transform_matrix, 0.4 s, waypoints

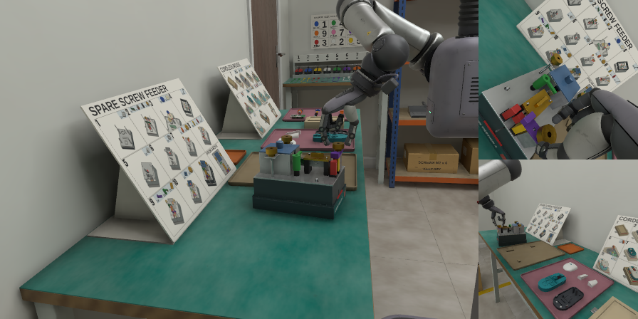R 329 168 141, 0 0 -100, 100 -2 0, 18, tips 12 18 104, 12 61 106, 6 37 57, -8 34 51. Base. Camera 299 1000 369, 27 -91 -30, -96 -27 -6
matrix: 0.016 1.000 0.001 0.329 1.000 -0.016 0.000 0.168 0.000 0.001 -1.000 0.141; gripper: 0.018; thumb: 0.012 0.018 0.104; index: 0.012 0.061 0.106; middle: 0.006 0.037 0.057; ring: -0.008 0.034 0.051
base: 0.000 0.000 0.000

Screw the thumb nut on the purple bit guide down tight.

matrix: -0.826 0.563 -0.001 0.327 0.563 0.826 0.001 0.167 0.001 0.000 -1.000 0.142; middle: 0.005 0.036 0.061; ring: -0.008 0.034 0.055
